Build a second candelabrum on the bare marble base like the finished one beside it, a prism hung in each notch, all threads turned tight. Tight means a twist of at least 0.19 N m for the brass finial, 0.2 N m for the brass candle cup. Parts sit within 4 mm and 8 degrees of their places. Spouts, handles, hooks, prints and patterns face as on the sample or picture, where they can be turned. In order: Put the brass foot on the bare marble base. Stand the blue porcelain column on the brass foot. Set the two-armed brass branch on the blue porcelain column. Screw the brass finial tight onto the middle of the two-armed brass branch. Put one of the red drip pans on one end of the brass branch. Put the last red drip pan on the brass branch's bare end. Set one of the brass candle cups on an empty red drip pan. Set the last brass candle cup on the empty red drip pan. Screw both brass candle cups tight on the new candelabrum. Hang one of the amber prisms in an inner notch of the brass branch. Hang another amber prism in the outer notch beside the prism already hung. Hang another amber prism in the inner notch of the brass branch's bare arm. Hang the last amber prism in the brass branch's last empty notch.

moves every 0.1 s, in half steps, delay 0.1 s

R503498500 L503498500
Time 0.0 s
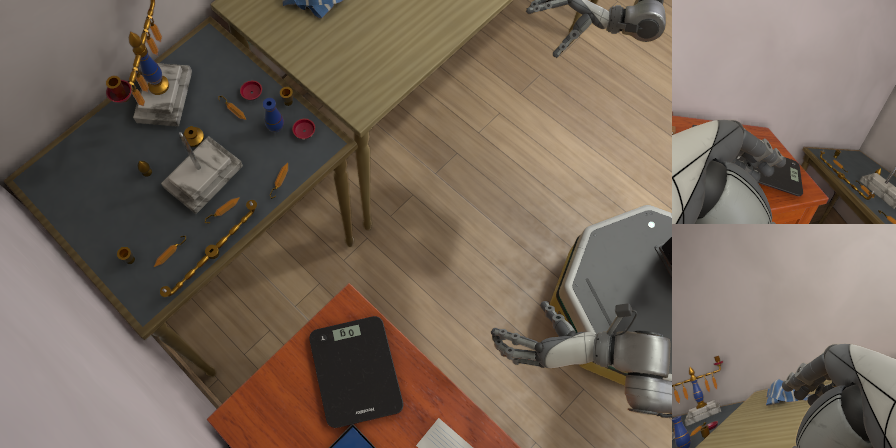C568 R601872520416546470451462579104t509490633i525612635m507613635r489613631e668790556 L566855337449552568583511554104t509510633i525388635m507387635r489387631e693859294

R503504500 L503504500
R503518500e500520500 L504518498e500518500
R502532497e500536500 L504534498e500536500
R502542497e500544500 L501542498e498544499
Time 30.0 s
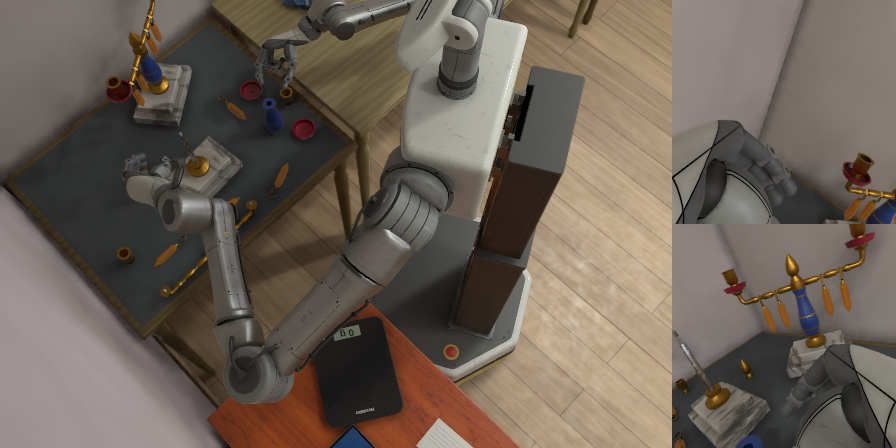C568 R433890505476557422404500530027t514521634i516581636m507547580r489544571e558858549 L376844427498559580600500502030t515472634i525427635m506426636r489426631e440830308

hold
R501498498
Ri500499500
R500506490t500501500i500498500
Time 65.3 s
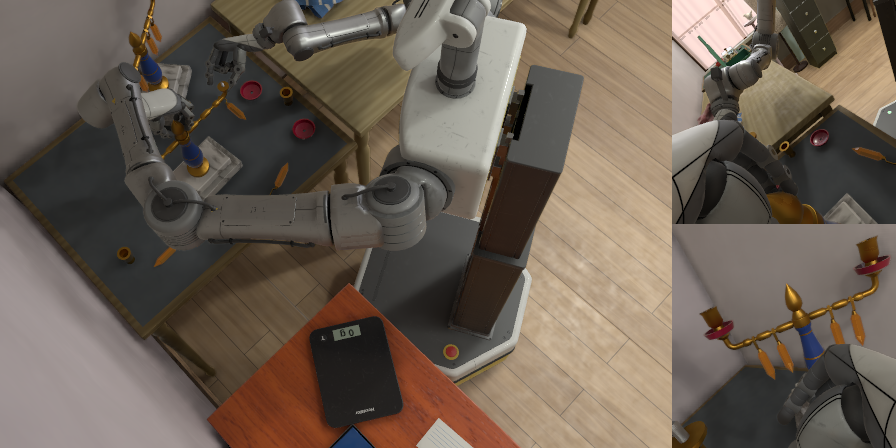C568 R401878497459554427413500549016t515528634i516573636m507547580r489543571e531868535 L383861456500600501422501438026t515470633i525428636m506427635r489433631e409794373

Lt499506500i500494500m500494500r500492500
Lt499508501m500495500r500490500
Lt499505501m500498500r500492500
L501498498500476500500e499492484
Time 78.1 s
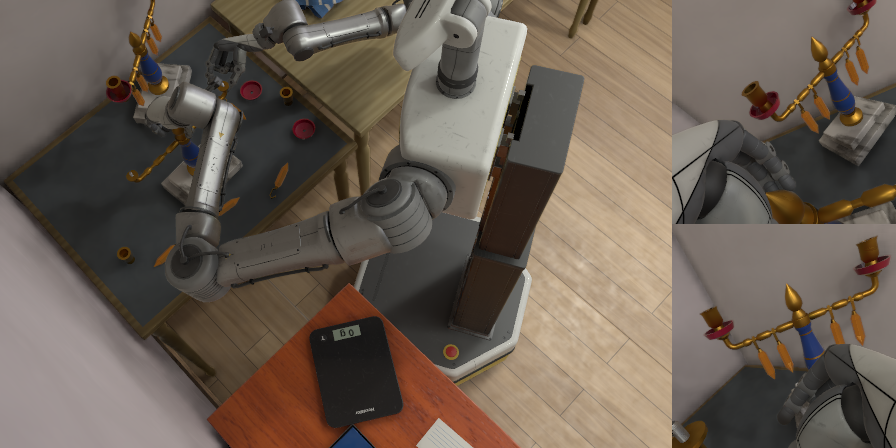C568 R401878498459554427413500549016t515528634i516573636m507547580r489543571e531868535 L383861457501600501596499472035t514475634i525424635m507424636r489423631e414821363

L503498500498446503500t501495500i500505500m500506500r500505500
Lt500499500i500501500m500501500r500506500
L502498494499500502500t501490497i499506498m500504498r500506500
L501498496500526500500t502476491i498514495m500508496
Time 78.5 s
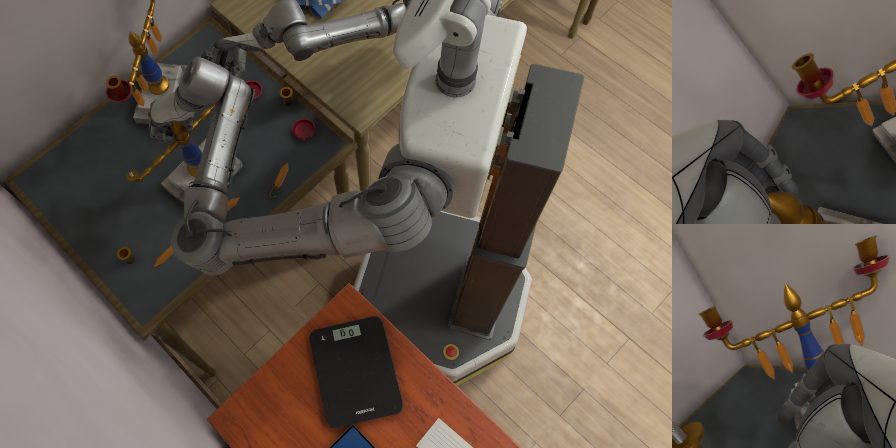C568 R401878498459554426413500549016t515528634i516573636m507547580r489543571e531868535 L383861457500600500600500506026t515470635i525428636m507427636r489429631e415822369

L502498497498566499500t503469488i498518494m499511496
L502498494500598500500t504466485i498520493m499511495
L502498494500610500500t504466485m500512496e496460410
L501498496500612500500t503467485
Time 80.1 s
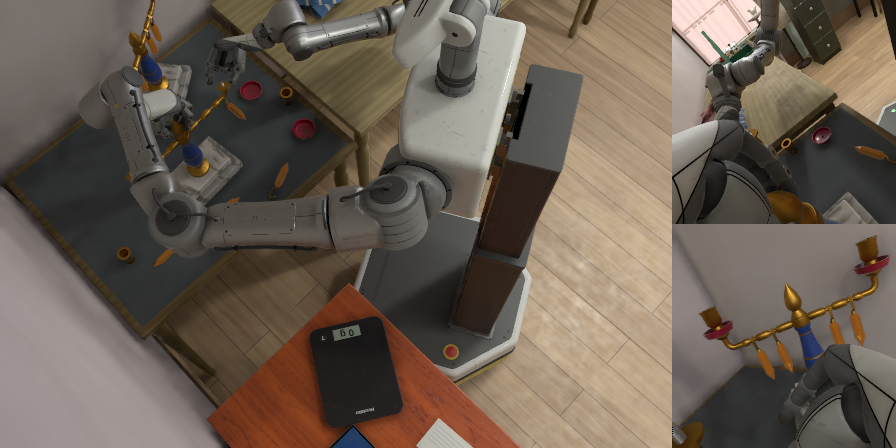C568 R401878498459554427413500549016t515528634i516573636m507547580r489543571e531868535 L383861456500600500423500437024t515468634i525429635m506428636r489433631e410801371

Lt500499500i500499500m500498500r500498500
Lt500500499i500498500m500498500r500497500
Lt499505500i500494500m500495500r500493500
Lt499508500r500490500
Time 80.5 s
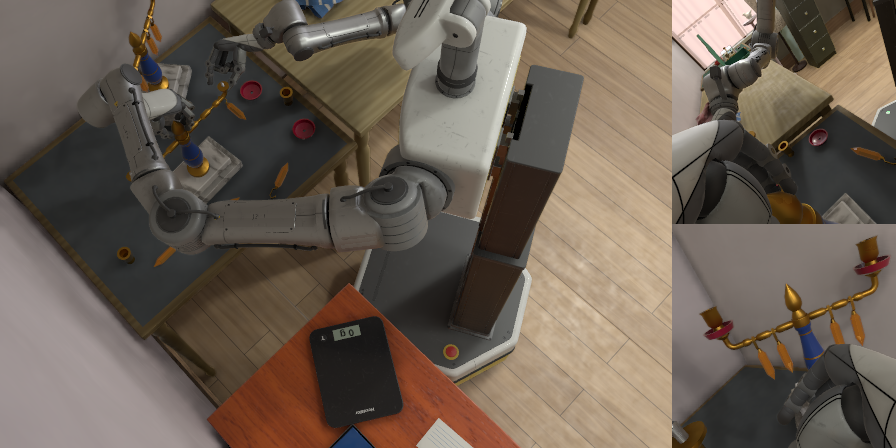C568 R401878498459554427413500549016t515528634i516573636m507547580r489543571e531868535 L383861456501600500422500438028t515470633i525427635m506425636r489430631e410801372

hold
R512498501499504502500t500501500i500499500 L502498497502486501500t500503500r500496500
R542498513495514504500t501507499i501493499m500500499r500500499 L502498497500446503500
R571498522491522506500t501503500i500498500m499500500r500500499 L504498495499408502500
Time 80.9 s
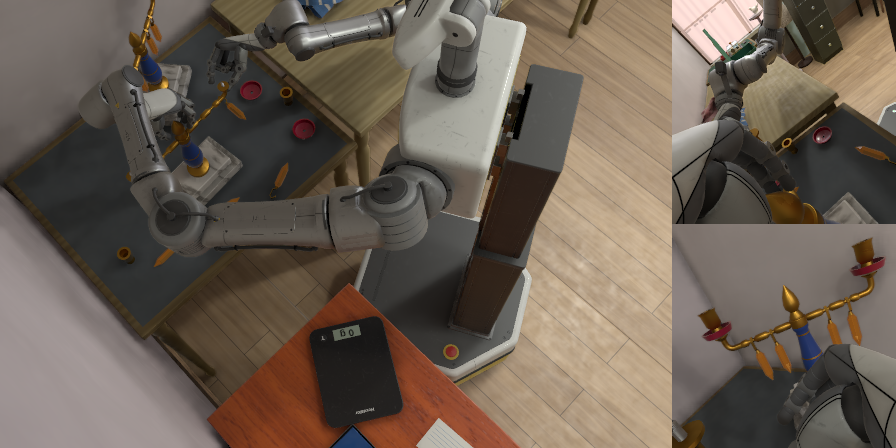C568 R403878498457553427414499551015t515529634i516572636m507547580r489543571e532868535 L383861457500600500428500431039t514477634i525422635m506422636r489421631e410801371

R579494520490526510500t500500501r500500501 L505498494500396500500e504484409
R572492510490528510500t500498500m500500501r500500501 L505498496502400501500
R541484485490528507500 L506500499503406502500e509492440
R506474457490524507500 L506500502504410501500e515546456
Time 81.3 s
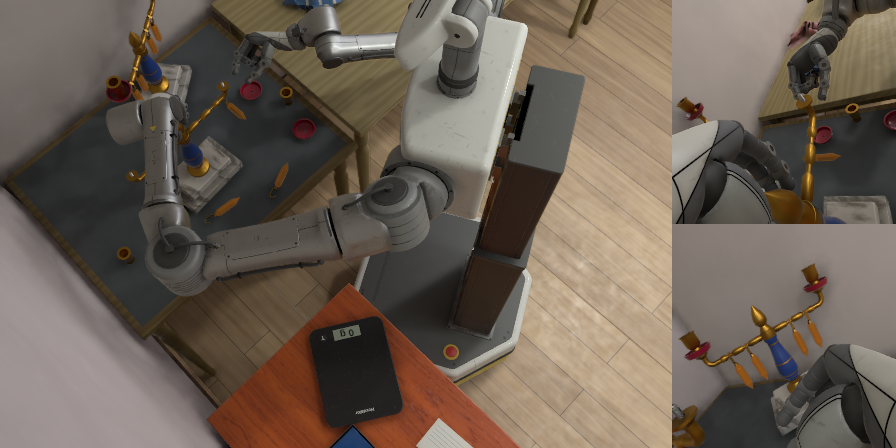C568 R417876502440545434425499567012t515530634i517571636m507547580r489543572e551877522 L383861456500600498493498400039t514477634i525422635m506421636r489421631e410798353

R483468438493520507500 L504500501503406500500e519588477
R466466424494518505500e451526400 L500500500502396501500
R458476425495514504500e448512442 L502498501502390504500
R457496444498506503500e453502486 L505498504502388504500
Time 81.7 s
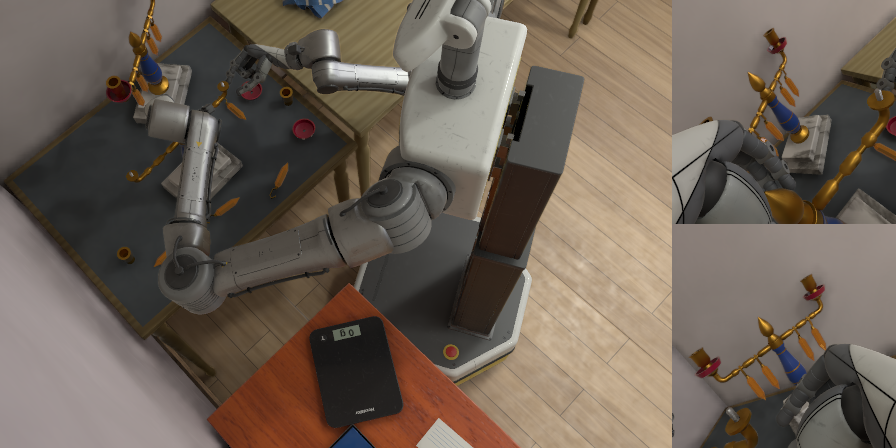C568 R412869489429539441436500577013t515530634i517571636m507547581r489543572e547886498 L383861456501600499561499421039t514477634i525422635m506421636r489421631e413810348

R467508467e465498507 L504498505500386503500t500497500i500503500m500504499r500503500
R485506487499500502500e481498509 L501500506499386502500t501494500i500506500m500506499r500507500
Re494498505 L502498504499406502500t501491501i500509500m500505500r500505500
R503498500 L504496501496446502500t500497500i500504500m500504500r500505500
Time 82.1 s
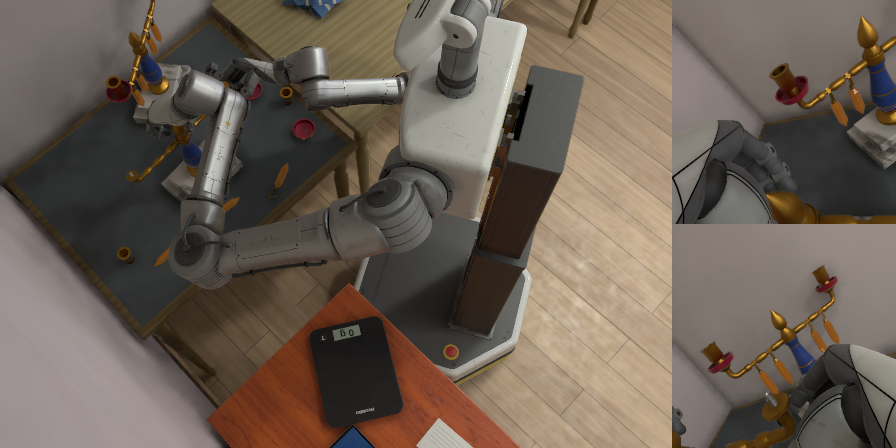C568 R406871482428538442437500578013t515530634i517571636m507547581r489543572e540886496 L383861457501600501600499491031t515473634i525426635m506426635r489426631e414820362

L504496498496480502500t500497500i500504500m500504500r500505500
L502498497499500502500t500496499i499503499m500501499r500505500
L502500497500526500500t501483495i498510497m500504498r500504500
L502500497498568499500t503471490i497517495m500508497
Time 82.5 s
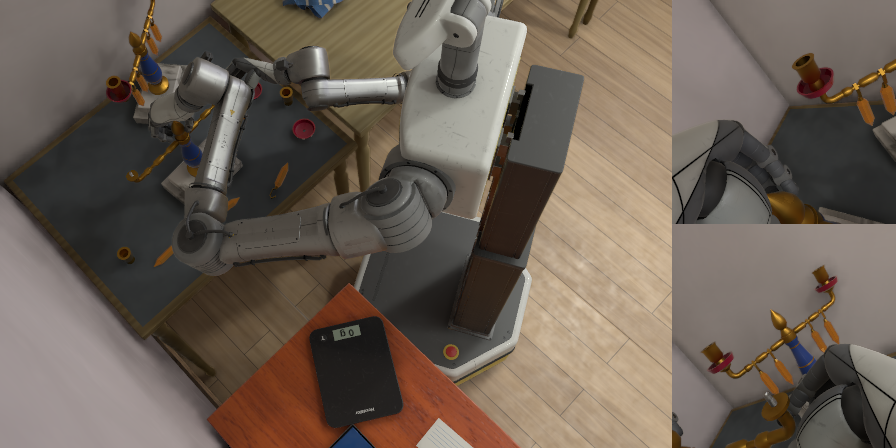C568 R406871482428537442437500578013t515530634i517571636m507547581r489543572e540886497 L383861457500600500600500503025t515469634i525429635m506428635r489432631e415822369

L502498497500598500500t504463484i497522492m500511496
L502498494500610500500t504461482i497524491m500512496
L501498496500612500500t504464483i498523491
L501498496501612498500t503467485m499511496e493442448
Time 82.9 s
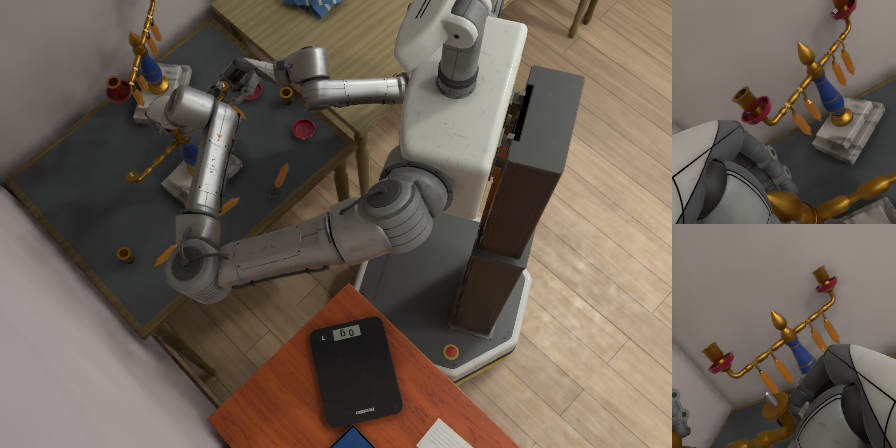C568 R406870482428537442437500578013t515530634i517571636m507547581r489543572e540886497 L383861457500600499578499437021t516466633i525429635m507428635r489433631e414817354

L502498497501610498500t502470488i498520493m499510497
L501498498501600498500t502474490i497517494m500509497e486426499
L500498497501594498500t501477491i497516495m500508497
L500498497501594498500t501479493i497514496
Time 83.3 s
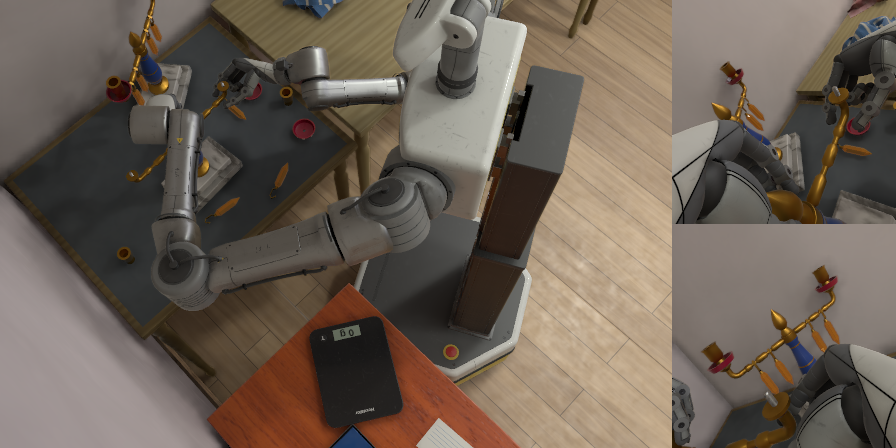C568 R406871482428537442437500578013t515530634i517571636m507547581r489543572e540886497 L383861456499600499511499401021t516466633i526429635m506428635r489433631e412804348

L500498500501596498500t500481494m500507498
L500498500501602498500t500481494
L503498500500606500500t500482494i498513496
L504498501498582499500t500492498i499506498m500503499
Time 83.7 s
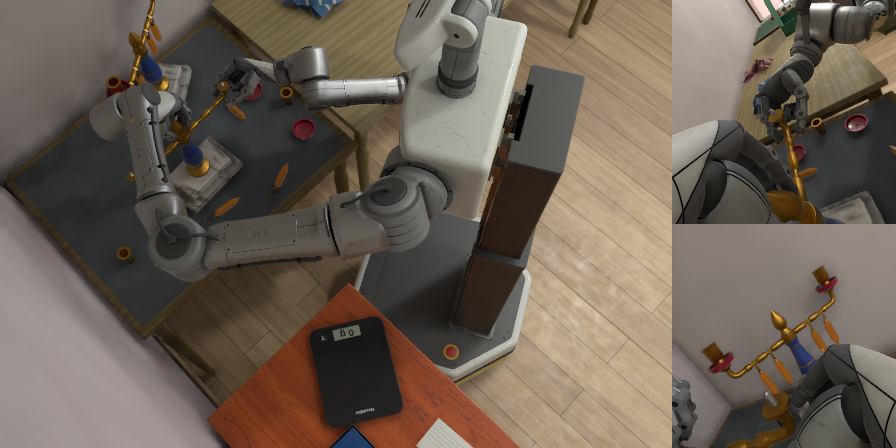C568 R406871482428537442437500578013t515530634i517571636m507547581r489543572e540886496 L382861456499600500435500424022t516467634i525429636m506428635r489433631e410803366

L504496501498542499500t500500499i501500500m500500499
Lt500500499i500499500m500499500r500499500
L504498498500496500500t500499500i500499500m500499500
L502498497500462500500t500499500i500498500m500499500r500498500e497498466
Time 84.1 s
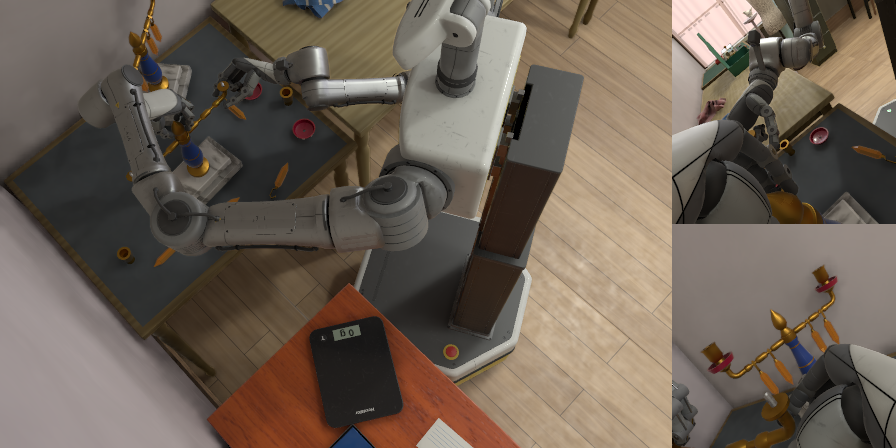C568 R406870482428537442437500578013t515530634i517571636m507547581r489543572e540886496 L383861456500600500423500436026t515470633i525428636m506427635r489433631e410803371

L504498498500420500500t500501500i500498500m500498500r500497500
L505498496500400500500t499506500i500495500m500494500r500493500
L504498495502400501500t499508500m500494500r500490500
L504498498502402501500t499506500m500497500
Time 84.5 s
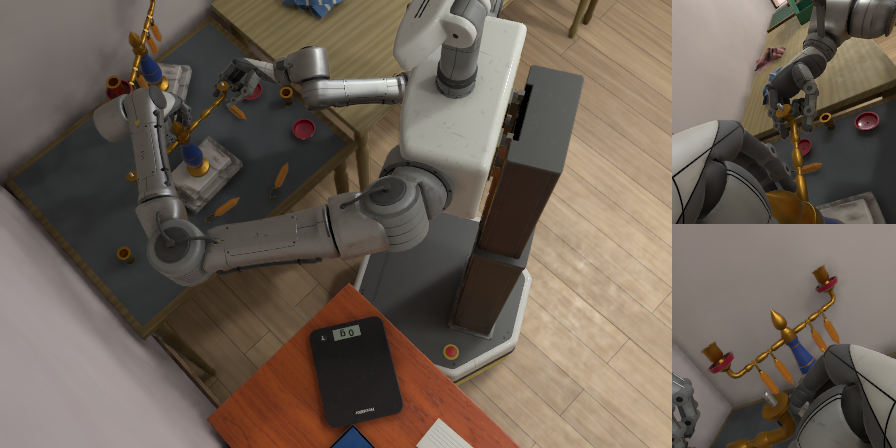C568 R406870482428537442437500578013t515530634i517571636m507547581r489543572e540886497 L383861456500600498477498403036t515474634i526423636m506422635r489425632e410800354

L508498503503406500500t500502500i499499500e513532455
L508498506504406501500m500501501r500499500e519578474
L505500504503400502500e517584500
L503498502500392503500m500501500
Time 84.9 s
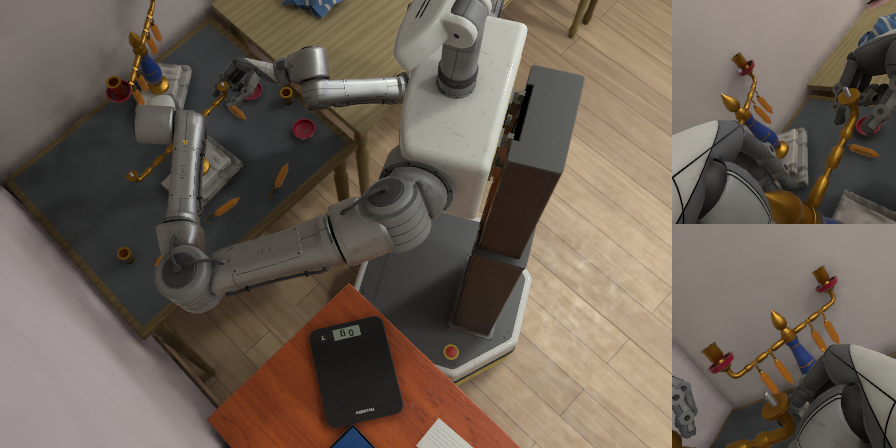C568 R406871482428537442437500578013t515530634i517571636m507547581r489543572e540886497 L383861456501600499547499412039t514477634i525422636m506421636r489421632e414811347

L502498501500390503500
L502498504500388503500i500502500m500503500r500502500
L502498504500388503500t501496501i500505500m500505500r500505500
L503498502499394502500t501493501i500505500m500505500r500505500e506532601
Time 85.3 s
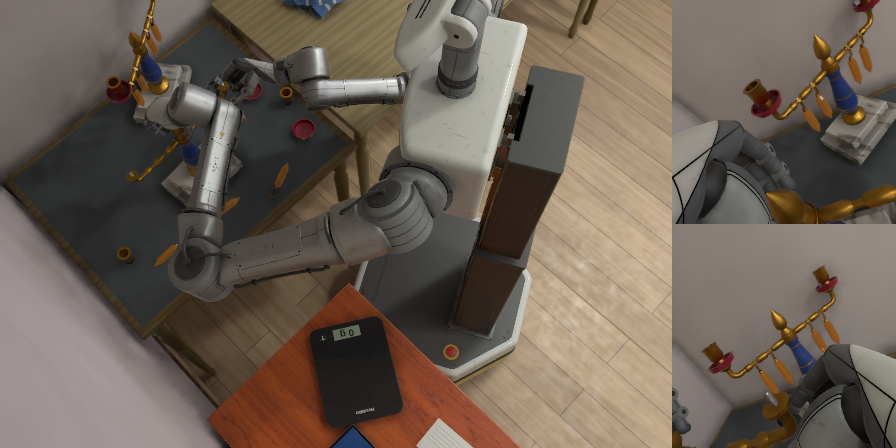C568 R406870482428537442437500578013t515530634i517571636m507547581r489543572e540886497 L383861456501600501593499465037t514476634i525423636m506424636r489422632e415820356

L503498502498430503500t501491501i500506500m500505500r500505500
L503496500496468502500t501495500i500506500m501505500r500505500
L502498497497494500500t500496498i500503499m500501499r500506500
L502498497500512500500t501486495i499508497m500504498
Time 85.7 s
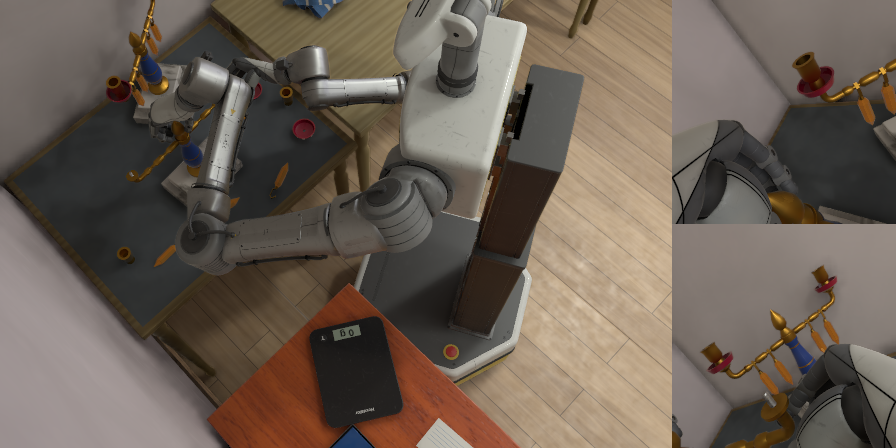C568 R406871483428537442437500578013t515530634i517571636m507547581r489543572e540886497 L383861457500600500600500507025t515470635i525428636m507428636r489429632e416824370

L502498497500546500500t502476492i498513496m500507497
L502496497500580500500t503470488i498518494m500509496e492472425
L502496497500598500500t504465485i498521493m500511496
L502496497500602500500t504466485
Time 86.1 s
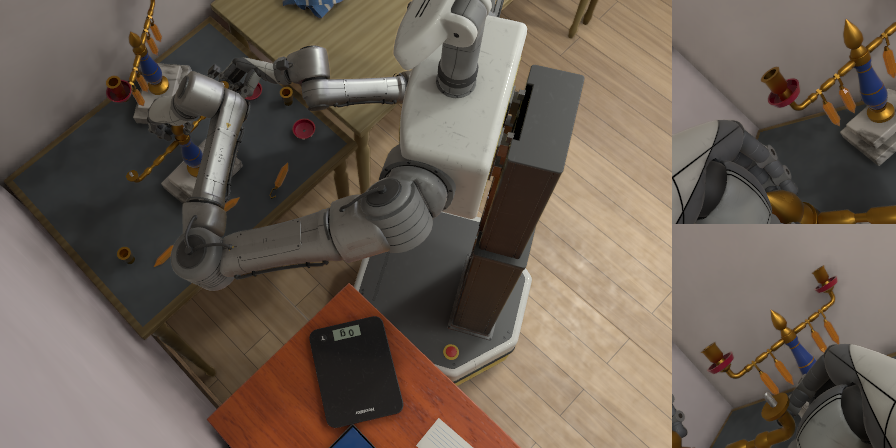C568 R406870482428537442437500578013t515530634i517571636m507547581r489543572e540885497 L383861457500600499594500466022t516467633i525429635m506429635r489433631e415822362

L502496497503600500500t503467486m500512496r500501500
L501496498503600500500t503469487m499511496
L501496498501600498500t503472489i497519493r500501500
L501496498501600498500t502475491i497517495m500510497
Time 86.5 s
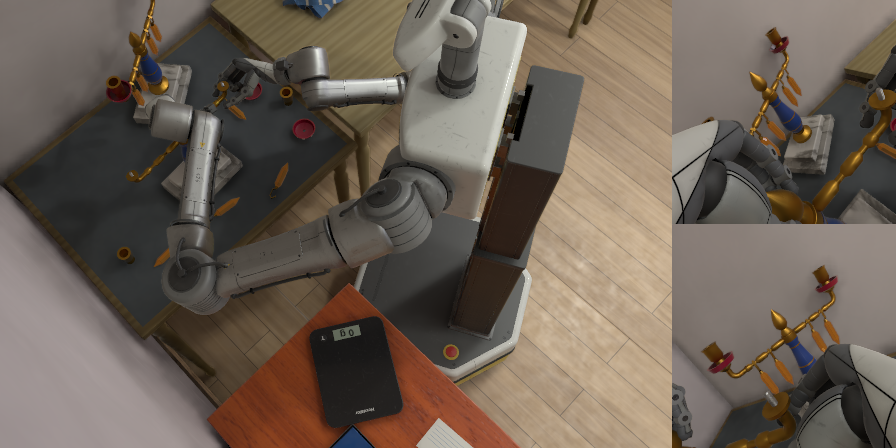C568 R406871482428537442437500578013t515530634i517571636m507547581r489543572e540885497 L383861456499600499546499411021t516466633i525429635m506429635r489434631e414813348

L501498498501598498500t502477492i498516495m500509497
L501496498500596500500t502478492
L501496498500598500500t501479493i499515495m500508497
L503496500500596497500t501484495i499512497m500507498
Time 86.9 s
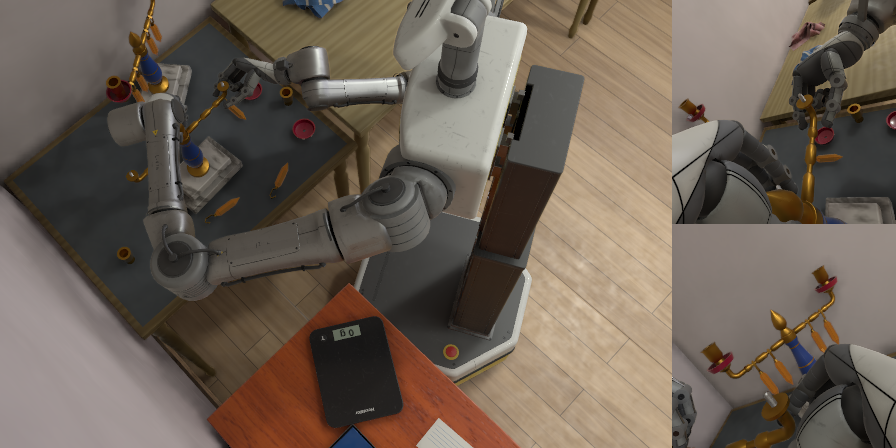C568 R406871482428537442437500578013t515530634i517571636m507547581r489543572e540885496 L383861456499600500475499403022t516466633i525428635m506428635r489434631e411803352

L504496501500568497500t500494498i499505499m500503499
L506496499498532499500t500499500i500499500m500499500
L504496498500506500500t500499500r500499500
L504496498500490500500t500499500i500499500m500499500r500498500
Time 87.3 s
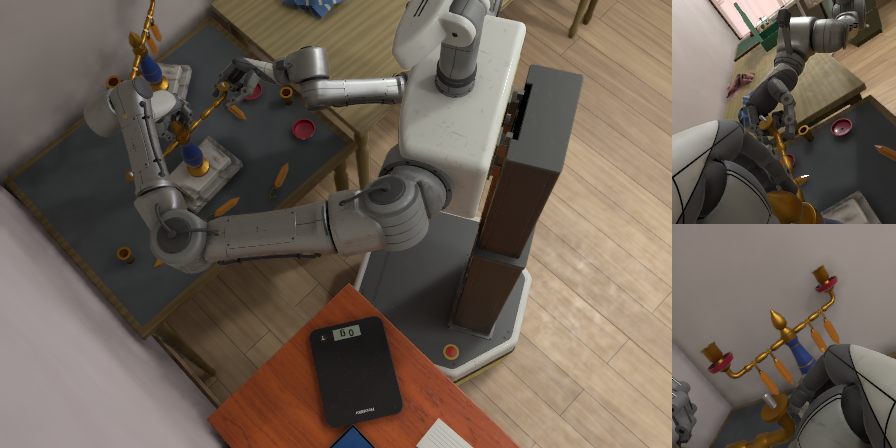C568 R406871482428537442437500578013t515530634i517571636m507547581r489543572e540885496 L383861456500600500439500421025t515469634i525428636m506428635r489434631e410804364

L504496498499458502500t500500499i500499500m500499500r500498500
L503498500499426502500t500501499i500497500m500497500r500497500
L502500497500410500500t499507500i500494500m500494500r500492500
L504500498502406501500r500490500
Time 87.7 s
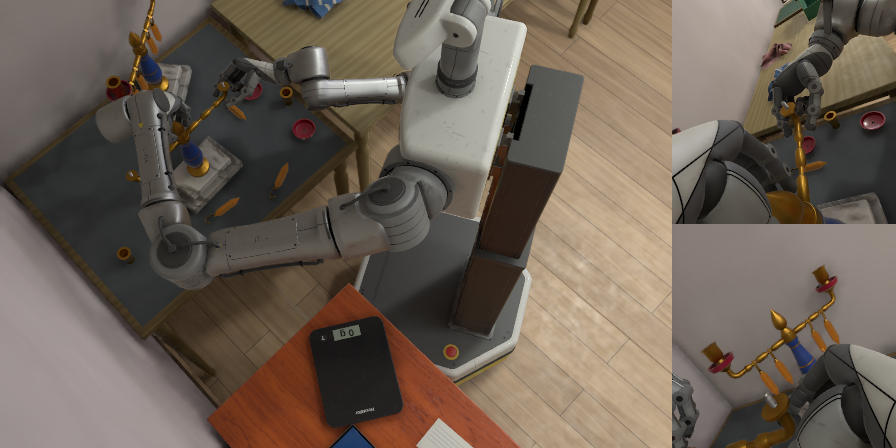C568 R406870482428537442437500578013t515530634i517571636m507547581r489543572e540885497 L383861456500600498481498402031t515471633i525424636m506424636r489429631e411803353

L504498501502406501500i499498500m501498500
L508496503502406501500
L506498505503406502500
L504498505503410502500m500501500
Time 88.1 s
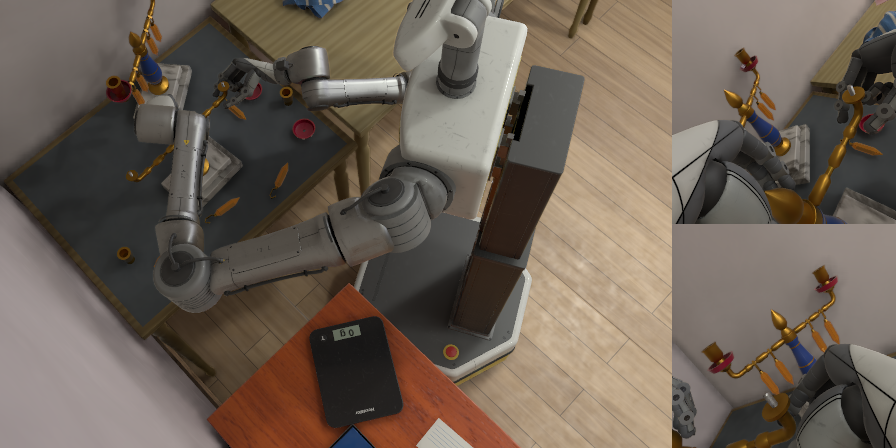C568 R406871482428537442437500578013t515530634i517571636m507547581r489543572e540885497 L383861456501600498540498409038t514476634i525422636m507421636r489422632e412805347

L503498502503440502500
hold
hold
hold
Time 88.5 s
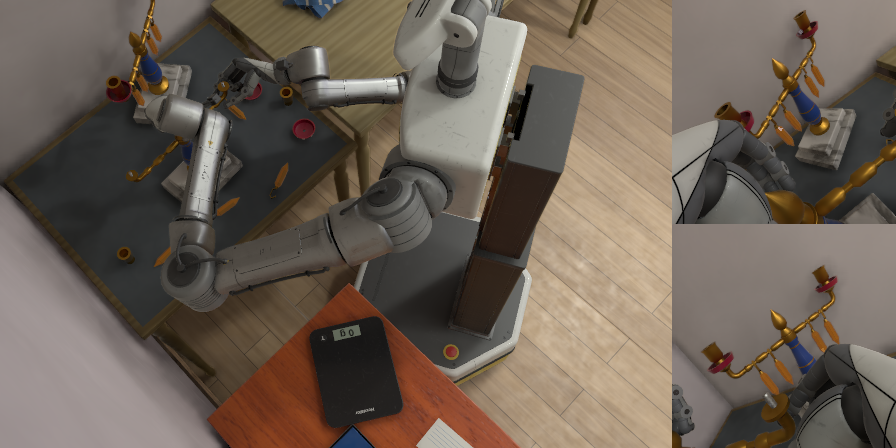C568 R406871482428537442437500578013t515530634i517571636m507547581r489543572e540885497 L383861456500600500569500428038t514476634i524422636m507422636r489422632e414813349

L503498500500498500500
hold
R502500501
R502500504
hold
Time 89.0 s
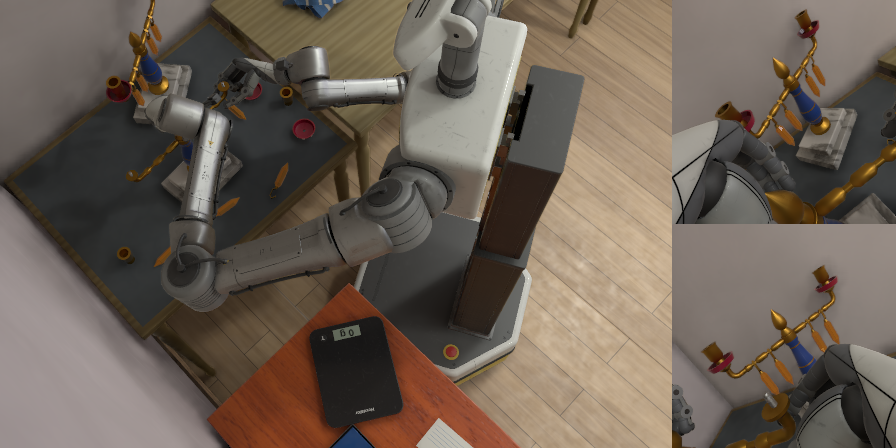C568 R406871482428537442437500578013t515530634i517571636m507547581r489543572e540885497 L383861456500600500570500429038t514476634i524422636m507422636r489422632e414813349

hold
hold
R499498502e492500511 L502498501500502500500t500498500i500504500m500504500r500504500
R498496503e490498520 L502498501500504500500t501494501i500507500m500507500r500507500e496492502
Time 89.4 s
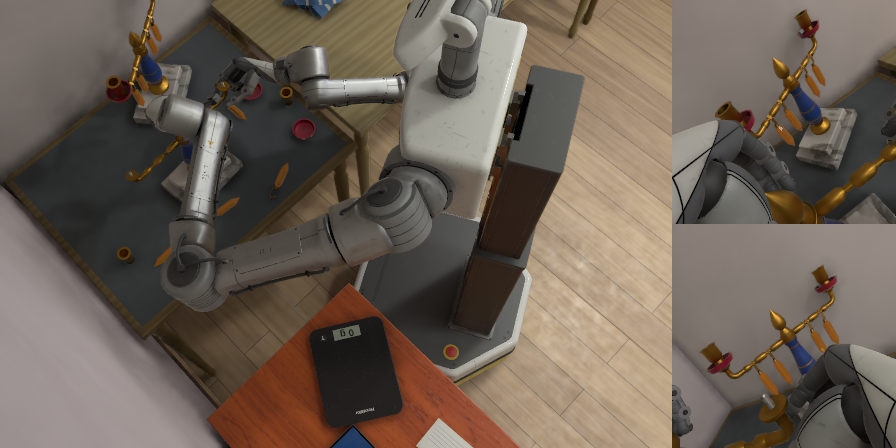C568 R406871483428537442437500578013t515530634i517571636m507547581r489543572e540885498 L383861456500600500570500428037t514476634i524423636m507423636r489422632e414813349

R498496503e491496516 L502498501500506500500t501491501i500510500m500510500r500510500
R499498502e493496507 L502496501500506500500t502490500i500506500m500506500r500506500
R499498502e493498503 L503498500500504500500t500496499i500503499m500501499r500505500
Re493500503 L504498498500504500500t502481493i499511496m500505497
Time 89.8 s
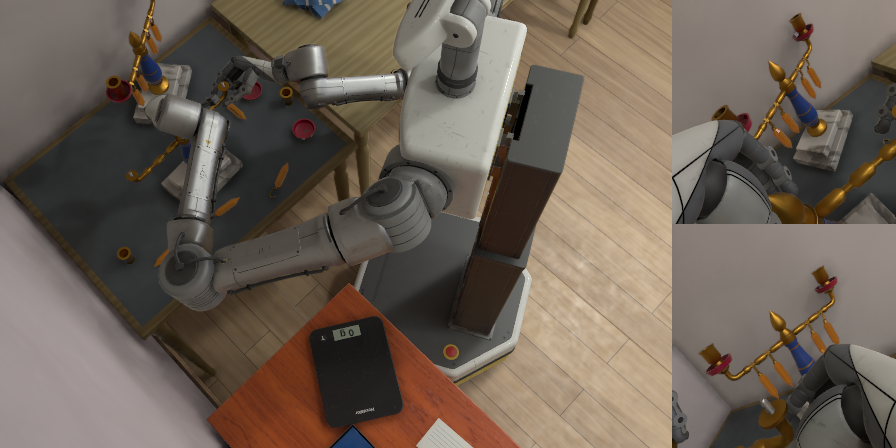C568 R405871484428537442437500578013t515530634i517571636m507547581r489543572e539885500 L383861457500600500567500426025t515470635i525429636m507429636r489431632e413811349

L503498500500506500500t504465485i498520492m499511495
L503498500500508500500t505459480i497525490m499514494
L503496500502518501500t503467485i497520492m500511495
L500496500500532500500t503471489i498519494m500512496r500502500
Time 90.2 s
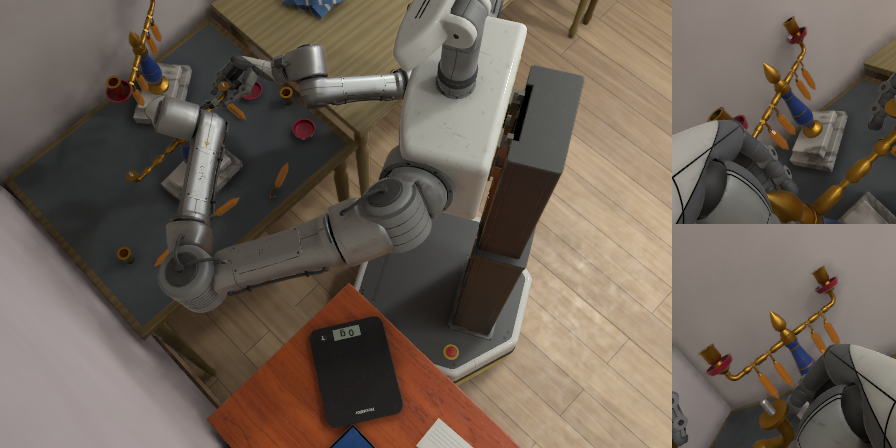C568 R405870484428537442437500578013t515530634i517571636m507547581r489543572e539885500 L383861456500600500561500421021t516467634i525430635m506429635r489434632e413810348

L500496500500538500500t503469488i498521493
L501496498500536500500t502471488i498519493
L503496500500524500500t503467485i497521492m500513495
Lt504463483i497524491m500514495
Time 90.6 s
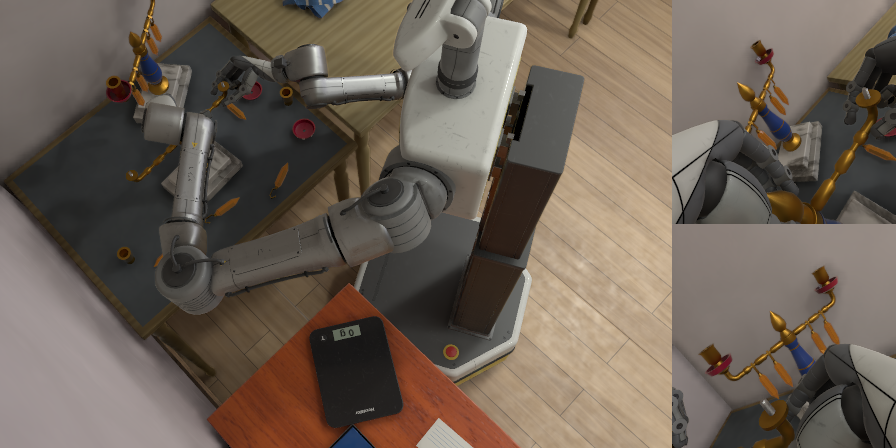C568 R405870484428537442437500578013t515530634i517571636m507547581r489543572e539885500 L383861456500600500540500408021t516467634i525430635m506430635r489435632e413806347

Lt504463483i497523491
Lt502471489i497518494m500511496
Lt502471489
Lt502471488
L503496502t502471488i496519493
Lt502471488
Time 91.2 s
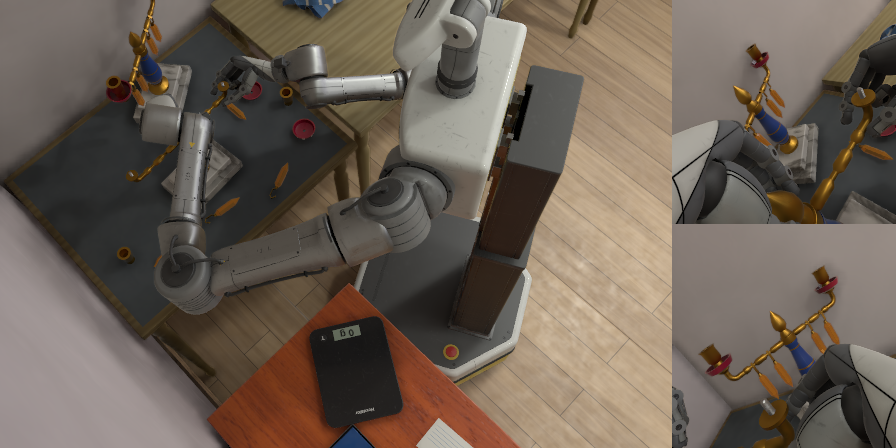C568 R405870484428537442437500578013t515530634i517571636m507547581r489543572e539885500 L383861456500600500539500408021t516467634i526430635m506429636r489435632e413806347

Lt503470488
Lt503466486i497521492m500513495
Lt504462483i497523491m500514494
Lt505458480i497526490m499515494
L503496502500508500500t505459480
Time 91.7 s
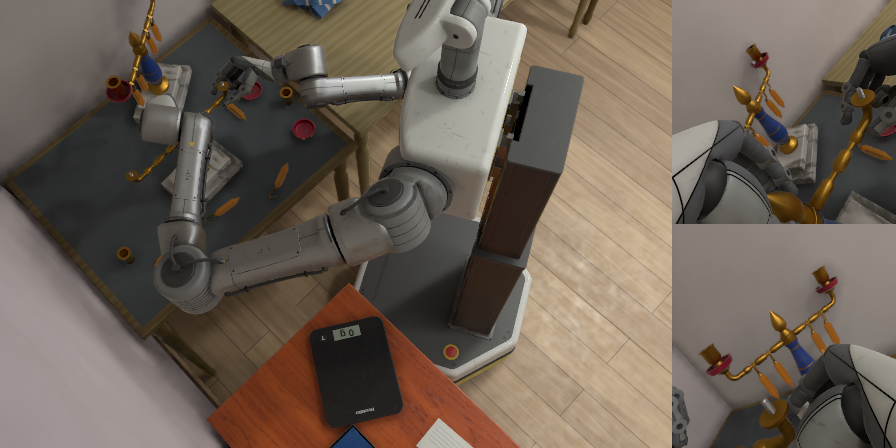C568 R405870484428537442437500578013t515530634i517571636m507547581r489543572e539885500 L383861457500600500539500408021t516468634i525430635m507430635r489435632e413806347

L503496502500524500500t505459480
L503496500499536502500t505458480
L503496500499540502500t505458480
L502496501500532500500t504459480i496525489
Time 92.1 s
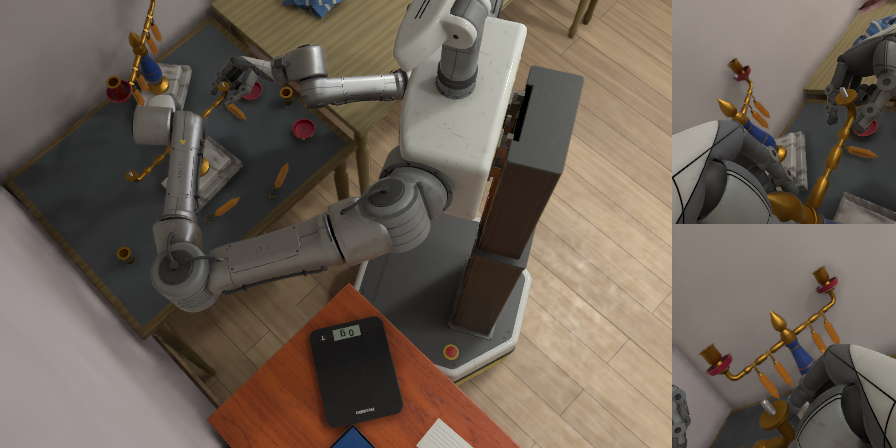C568 R405870484428537442437500578013t515530634i517571636m507547581r489543572e539885500 L383861456500600500521500402021t516467634i526431635m505430635r489435632e412804347

Lt504459481m501514494
L502494501500504500500t504460481
Lt504459481
Lt504459480
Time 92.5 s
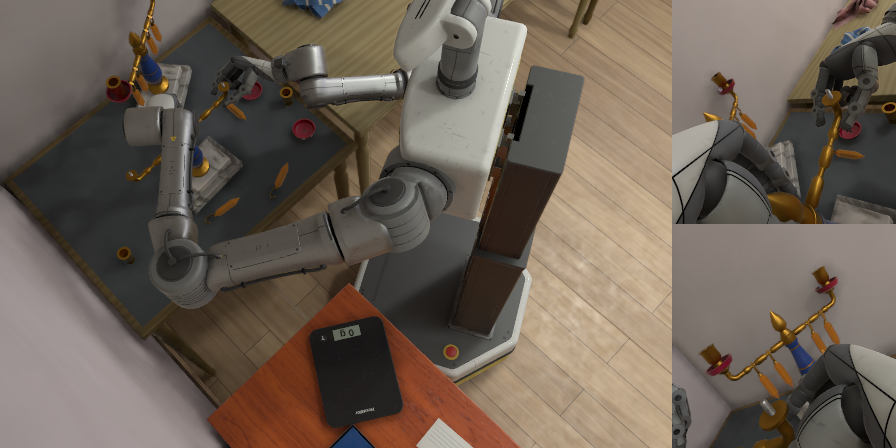C568 R405870484428537442437500578013t515530634i517571636m507547581r489543572e539885500 L383861457500600500511500401021t516468634i523431635m506430635r489435632e412802348

L502496501500510500500t504459480
L502496501500526500500t504459481
L502496501499536502500t504459480
L502496501499540502500t503459480
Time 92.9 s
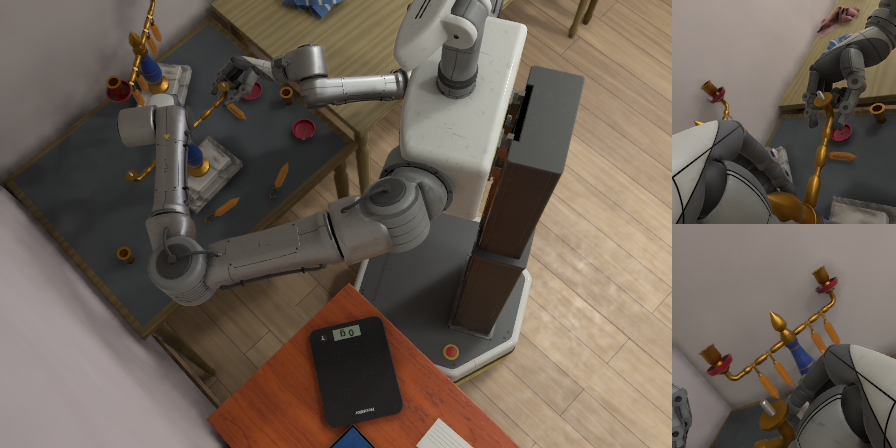C568 R405870484428537442437500578013t515530634i517571636m507547581r489543572e539885500 L383861457500600500499500400021t516468634i523430635m506430635r489435632e411801349

L502494501500532500500t503459480
Lt503459480
Rt500501501 Lt503459480
Lt503459480
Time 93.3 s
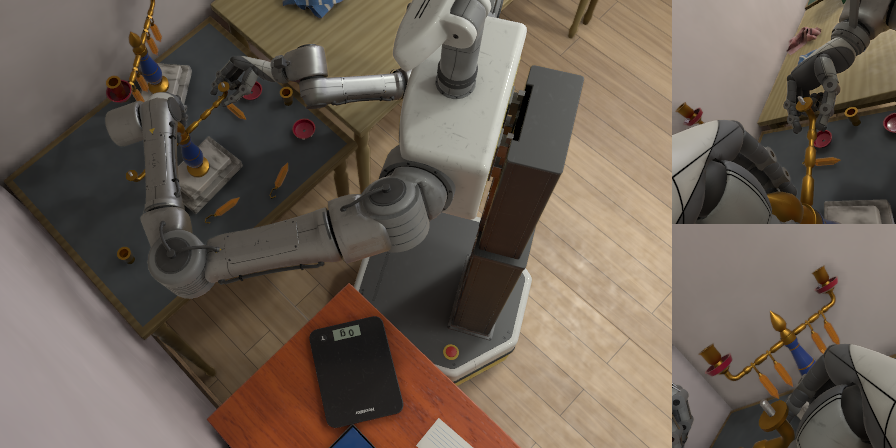C568 R405870484428537442437500578013t515530634i517571636m507547581r489543572e539885500 L383861456500600500482500402021t516468634i523430635m506430635r489435632e411801352

Lt503459480
L502496501500510500500t503459480e498496513
Rt500502500 L502496501500526500500t503459480
Rt500502499 L502496501499538502500t503459480
L502496501499540502500t502459480
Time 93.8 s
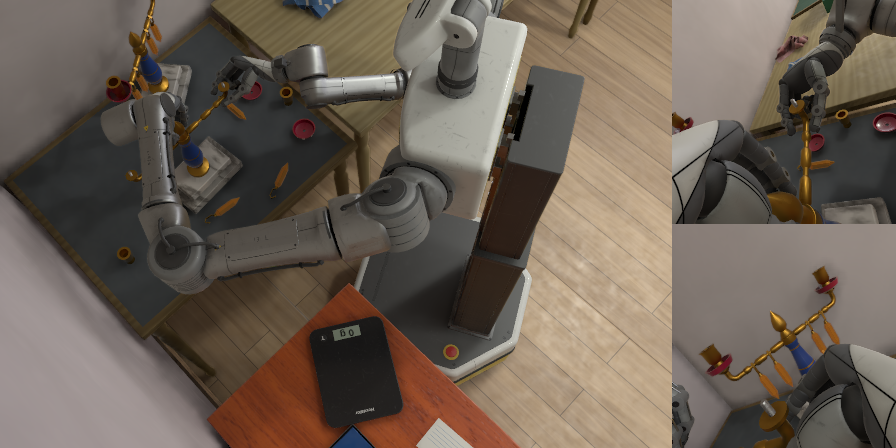C568 R405870484428537442437500578012t515530635i517571636m507547581r489543572e539885500 L383861456500600500470500405021t516467634i523430635m506430635r489435632e410801354

L502494501500532500500t502459480
L502494501500518500500t502459480
Lt502459480
Lt502459480
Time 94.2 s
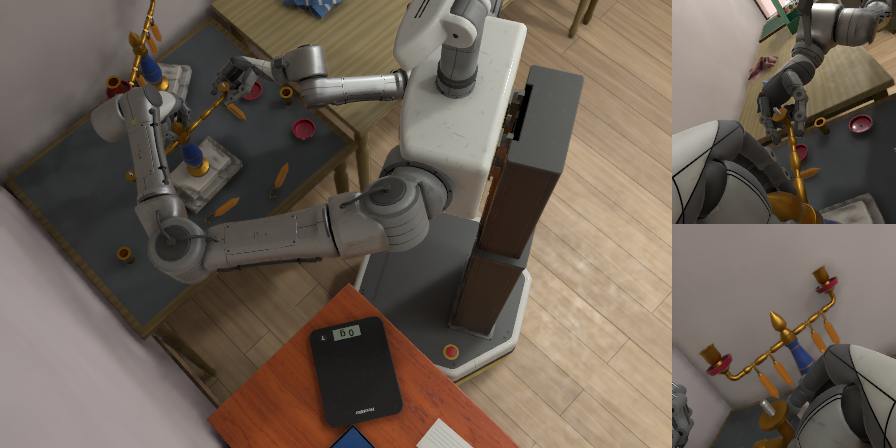C568 R405870484428537442437500578013t515530634i517571636m507547581r489543572e539885500 L383861456500600500454500411021t516467634i523430635m506430635r489435632e410802359

Lt502459480
L503496502500510500500t502459480
L502496501500526500500t501459480
L502496501499538502500t501459480
L503496502499542502500t501460481
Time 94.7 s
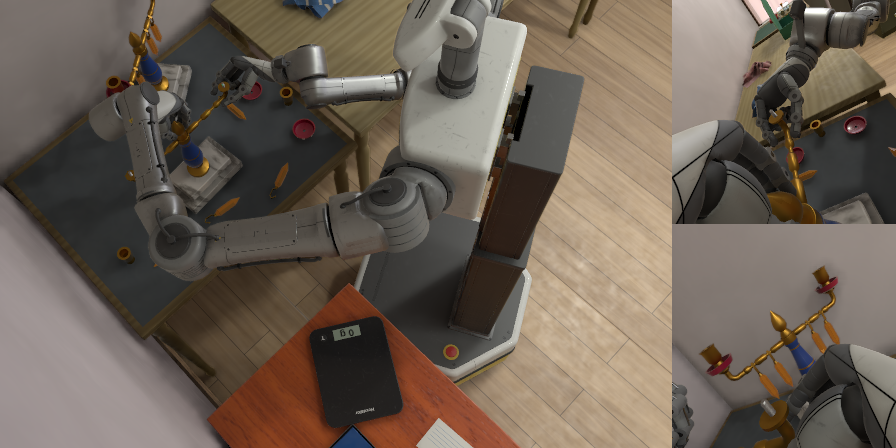C568 R405870483428537442437500578012t515530634i517571636m507547581r489543572e539885500 L383861456500600501447501415021t516467634i523430635m506430635r489435632e410802362

L503494502500532500500t501460481
Lt501459481
Lt501460481i499527489
R503498500t501503499 L504494501499504502500t500460481
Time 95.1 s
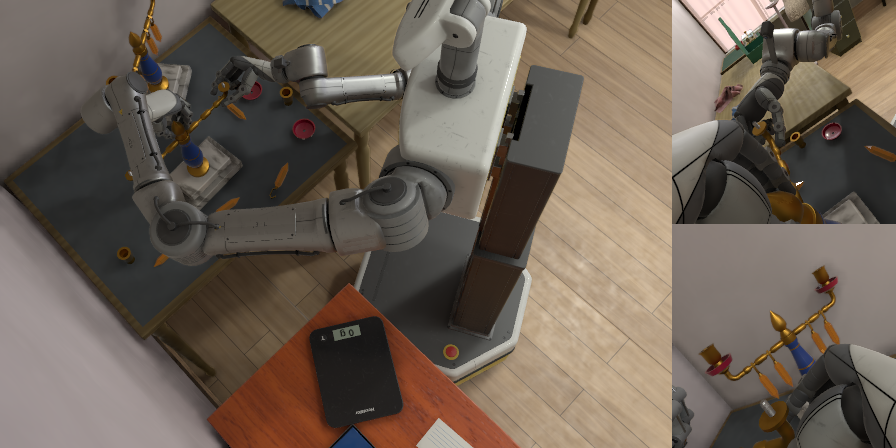C568 R404870484428537442437500578013t515530634i517571636m507547581r489543572e539885500 L383861456500600501431501428021t516467634i522430635m506430635r489435632e410803368

Lt500460481
Lt500460481
Lt499478493i500514496m500507497
Lt500499500i500501500m500501500
Lt500501500i500499500m500499500r500499500
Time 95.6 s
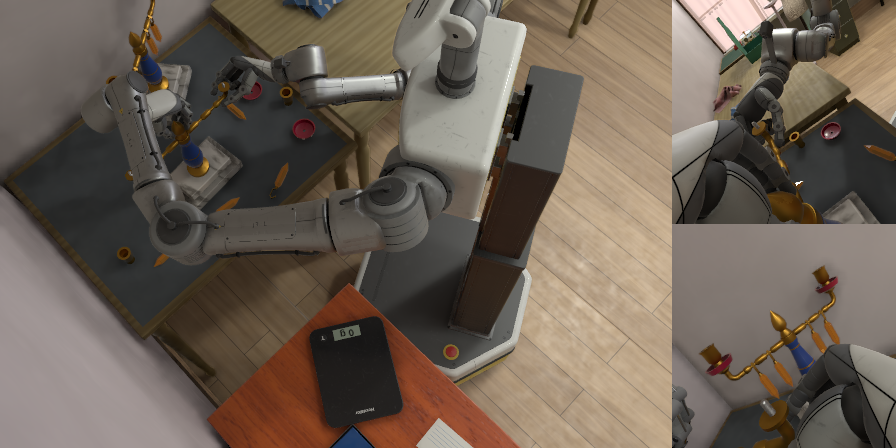C568 R405870483428537442437500578012t515530634i517571636m507547581r489543572e539885500 L383861456500600500430500428022t516468634i523429636m505430635r489435632e410803368

hold
L503498500t500499499i499499499m500499499r500498500
Lt500499500i499499500m500499500r500498500
Rt500502500 Lt500503499i499495500m500495500r500495500
